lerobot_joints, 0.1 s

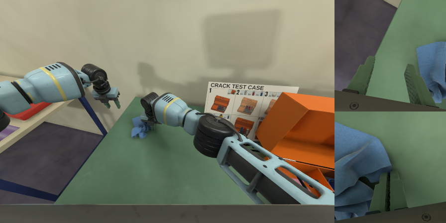R joints 89 -16 -83 33 70 -79 57, 563 83 13, 4 2 -100, -14 -99 -3, 3. L joints 110 39 -101 73 -91 75 -147, 620 303 135, 17 1 -99, -1 -100 -1, 47. Torso joints 475. Base. Head 0 44. Camera 147 0 550, 72 0 -70, 0 -100 0
{"right_j1.pos": 89.3, "right_j2.pos": -16.0, "right_j3.pos": -83.2, "right_j4.pos": 32.6, "right_j5.pos": 69.9, "right_j6.pos": -79.4, "right_j7.pos": 57.2, "right_grip.pos": 3, "left_j1.pos": 110.4, "left_j2.pos": 39.5, "left_j3.pos": -100.6, "left_j4.pos": 72.7, "left_j5.pos": -91.0, "left_j6.pos": 74.7, "left_j7.pos": -146.5, "left_grip.pos": 42, "t1.pos": 475.4, "forward.pos": 0.0, "left.pos": 0.0, "turn_left.pos": 0.0, "pan.pos": 0.1, "tilt.pos": 44.0}

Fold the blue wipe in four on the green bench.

{"right_j1.pos": 89.2, "right_j2.pos": -16.8, "right_j3.pos": -82.9, "right_j4.pos": 31.0, "right_j5.pos": 70.0, "right_j6.pos": -78.7, "right_j7.pos": 56.3, "right_grip.pos": 0, "left_j1.pos": 110.5, "left_j2.pos": 39.4, "left_j3.pos": -100.6, "left_j4.pos": 72.6, "left_j5.pos": -90.9, "left_j6.pos": 74.8, "left_j7.pos": -146.6, "left_grip.pos": 43, "t1.pos": 475.3, "forward.pos": 0.0, "left.pos": 0.0, "turn_left.pos": 0.0, "pan.pos": 0.1, "tilt.pos": 44.1}
